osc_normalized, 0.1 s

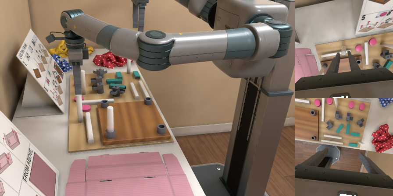R 429 -298 296, 0 0 -100, 0 -100 0, 128. L 724 45 154, 0 0 -100, -3 -100 0, 32. Base. Camera 714 1100 640, -21 -87 -45, -97 22 4

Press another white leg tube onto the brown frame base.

[0.000, 0.000, 0.000, 0.000, 0.000, 0.000, -1.00, 0.002, 0.005, -0.048, 0.000, 0.000, 0.000, 0.50, 0.000, 0.000, 0.000]
